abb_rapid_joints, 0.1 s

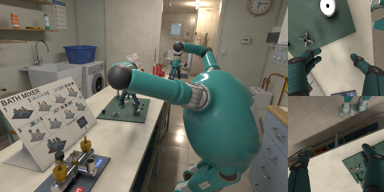R joints 138 93 -81 130 123 -97 -20, 345 -238 201, 0 -1 -100, 4 100 -1, 126, tips 0 -75 146, 12 74 147, -12 74 147. L joints 121 84 -83 124 -74 85 -116, 419 225 99, 1 0 -100, -100 2 -1, 75, tips 0 46 146, 12 -45 147, -12 -46 147. Torso joints 400. Base. Camera -151 974 501, 50 -80 -33, -84 -54 5
T_ROB_R: MoveAbsJ [138.0,93.0,-80.8,130.2,122.9,-96.5,-19.7], vmax, fine, tool0;
T_ROB_R: g_MoveTo 126.1;
T_ROB_R: Set_thumb [0.0,-74.9,145.6];
T_ROB_R: Set_index [11.5,73.6,146.7];
T_ROB_R: Set_middle [-11.5,73.6,146.7];
T_ROB_L: MoveAbsJ [120.7,84.2,-83.4,124.2,-74.4,84.8,-115.5], vmax, fine, tool0;
T_ROB_L: g_MoveTo 74.7;
T_ROB_L: Set_thumb [0.0,46.4,145.8];
T_ROB_L: Set_index [11.5,-45.3,146.7];
T_ROB_L: Set_middle [-11.5,-45.7,146.7];
Set_torso [400.4];
Set_base [0.0,0.0,0.0];

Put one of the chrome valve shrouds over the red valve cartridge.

T_ROB_R: MoveAbsJ [137.8,93.1,-80.9,130.3,122.8,-96.3,-19.8], vmax, fine, tool0;
T_ROB_L: MoveAbsJ [121.9,73.0,-84.4,120.6,-75.7,83.0,-116.6], vmax, fine, tool0;
T_ROB_L: g_MoveTo 75.4;
T_ROB_L: Set_thumb [0.0,46.7,145.8];
T_ROB_L: Set_index [11.5,-45.3,146.5];
T_ROB_L: Set_middle [-11.5,-46.0,146.7];
Set_torso [401.3];
Set_base [0.0,-0.1,0.0];
